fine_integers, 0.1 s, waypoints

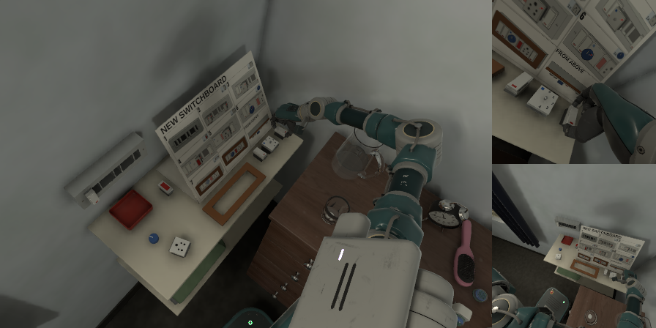R 530 -507 39, 0 -1 -100, 98 19 -1, 24, tips 15 19 124, 16 73 125, 6 43 66, -10 40 59, -21 40 54. Base. Camera 151 141 1011, 31 -40 -86, -66 -74 11
53021,-50681,3883,20027,24183,-137,2397,1511,1917,12416,1582,7289,12528,645,4341,6600,-968,4016,5924,-2097,4026,5361,0,0,0

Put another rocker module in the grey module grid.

52304,-49846,6507,20028,24185,-137,909,1697,4057,11921,1767,5226,12004,644,4337,6491,-977,4069,5810,-2109,4123,5128,4,-6,0
